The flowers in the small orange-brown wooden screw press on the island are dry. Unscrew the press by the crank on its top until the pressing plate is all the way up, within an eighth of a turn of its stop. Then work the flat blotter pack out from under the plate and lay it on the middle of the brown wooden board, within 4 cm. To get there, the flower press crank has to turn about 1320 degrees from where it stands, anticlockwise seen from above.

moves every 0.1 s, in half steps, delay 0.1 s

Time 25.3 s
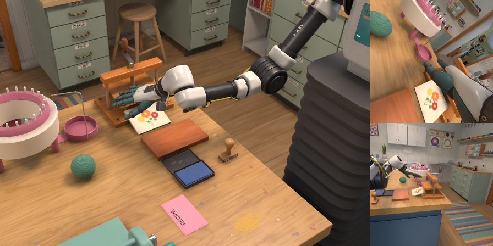C537 R470712537495598521404489526049t568587586i534646593m505657598r477648594l451624582e570679551

R509502532508462499500
R511502528510464500500
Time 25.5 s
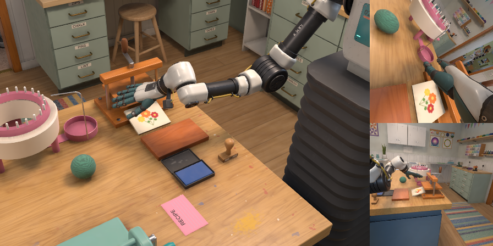C537 R470713541491597524401489509049t568587586i534646593m505657598r477648594l451624582e572682559

R512502524510464500500
R514502521508462499500
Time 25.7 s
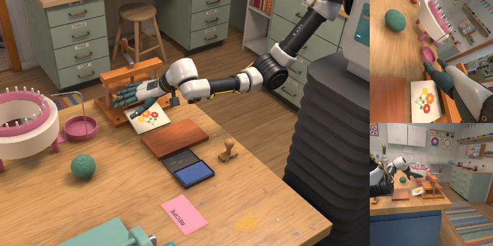C537 R471714544489596526401489499049t568587586i534646593m505657598r477648594l451624582e573683562

R515504516507462498500
R515506514508462496500
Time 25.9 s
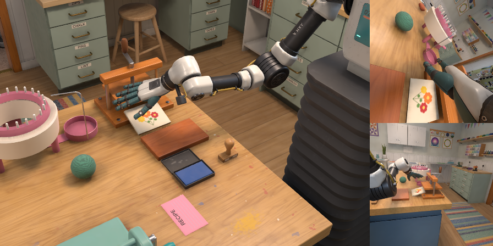C537 R472714547485595527402490482049t568587586i534646593m505657598r477648594l451624582e576684569

R512506511510462497500
R511508508508464496500
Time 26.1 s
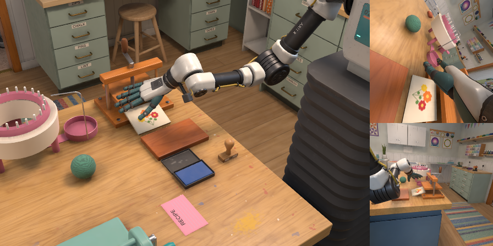C537 R473715548483594528405492468049t568587586i534646593m505657598r477648594l451624582e577684574

R509508504508466496500
R506506502506470495500
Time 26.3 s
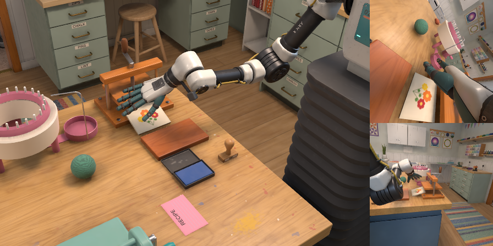C537 R474716549481594529409494459049t568587586i534646593m505657598r477648594l451624582e577684576

R503504500505478496500
R503502500504486498500
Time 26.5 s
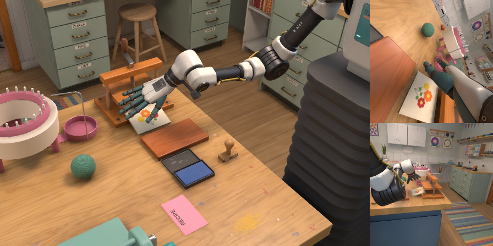C537 R474717549479593529415497447049t568587586i534646593m505657598r477648594l451624582e577683579

hold
hold
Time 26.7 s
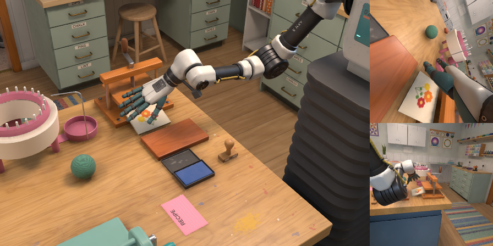C537 R474718549478593529417498444049t568587586i534646593m505657598r477648594l451624582e577683579

hold
hold
hold
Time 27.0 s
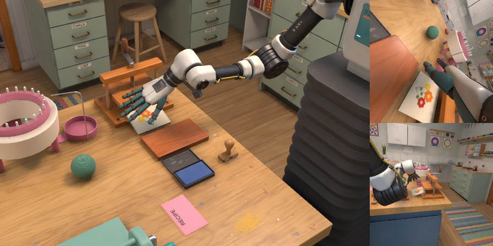C537 R474718549478593529417498444049t568587586i534646593m505657598r477648594l451624582e577683579

Rt508487507i497497503r501500500
Rt508452524i493493508m500493506r503498503l502500500
Rt487416531i489487511m499482510r506495505l507501501
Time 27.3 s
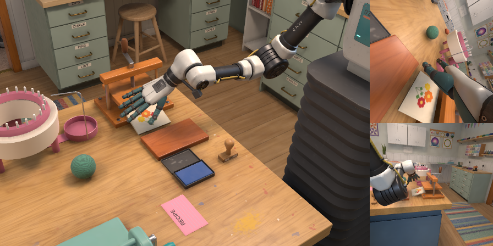C537 R474718549478593529417498444061t576573595i531643597m505655600r478647595l451624582e577683579

Rt449399517i490490508m499475509r508488508l510501502
Rt442425501i494493505m499485502r508488506l512501501
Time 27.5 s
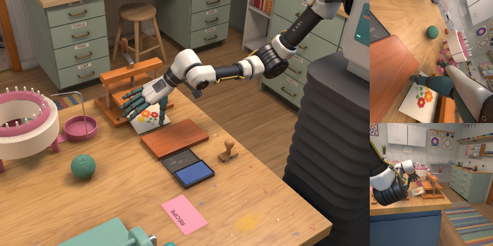C537 R474718549478593529417498444096t569527616i525636603m505643608r481644599l455625582e577683579

Rt458457489i497495503l509500501
Rt482482490i499497502m500498499r502496501l508500500
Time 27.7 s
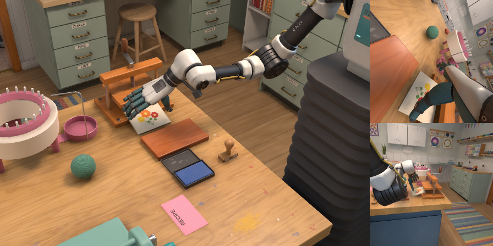C537 R474718549478593529417498444096t526476615i522633605m504632609r486634603l463625583e577683579

Rt494491492r500497501l505500500
Rt496496495r500498501
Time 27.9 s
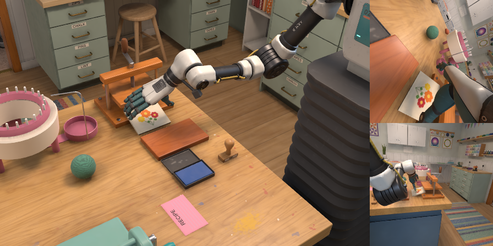C537 R474718549478593529417498444096t517465608i521630607m504631608r487632604l468625584e577683579

R503500500t499498498
R502514501
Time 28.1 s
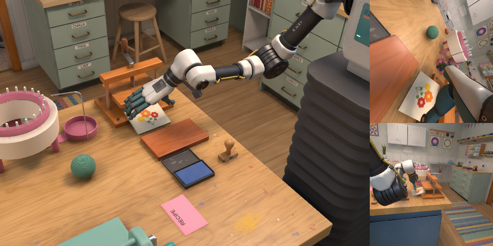C537 R474718549478593529417498444096t515464607i521630607m504630608r487631604l469625583e577683579

R500530503
R496542505502498501500
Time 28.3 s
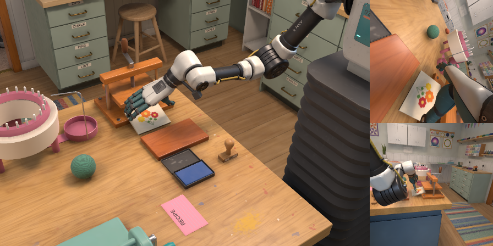C537 R474720549478593529417498444096t515463607i521630607m504630608r487631604l469625583e577683579

R494546508
R493540510
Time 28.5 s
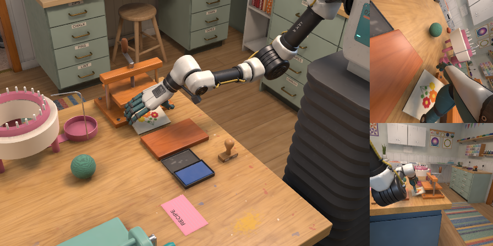C537 R473726550478593530418498443096t516463607i521630607m504630608r487631604l469625583e578683578

R496530509
R498514506
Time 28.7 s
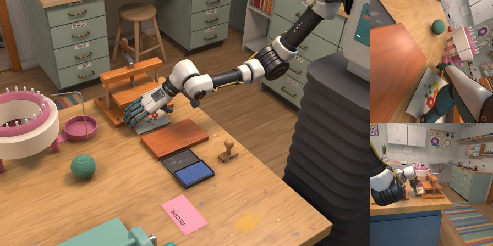C537 R472730551478593530418498443096t516463607i521630607m504630608r487631604l469625583e577683578

hold
hold
